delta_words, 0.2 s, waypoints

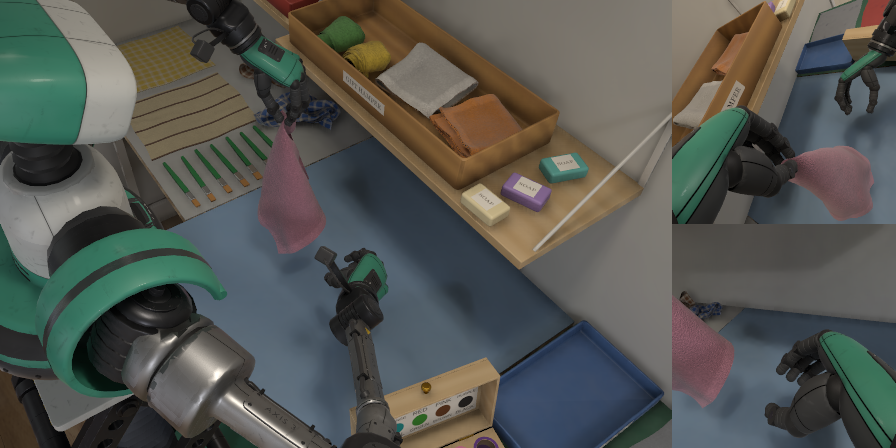R 18 922 713, -47 68 56, 75 -4 66, 35, tips 15 22 124, 21 72 125, 4 72 125, -12 72 121, -27 75 109. L -85 701 871, 1 100 -1, -98 1 22, 0, tips 18 -44 123, 21 -59 125, 4 -56 125, -12 -53 121, -28 -55 109. Base. Camera 1092, 1 75 67, 100 -1 0

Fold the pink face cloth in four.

R left 8 up 8 away 5 tipaway 6 cw 2 tipleft 6 open 1t500500500i500501500m500501500r500501500l500500500 L left 5 up 1 cw 16t499490496i500510497m500504498r500499500l500500500 B500500500
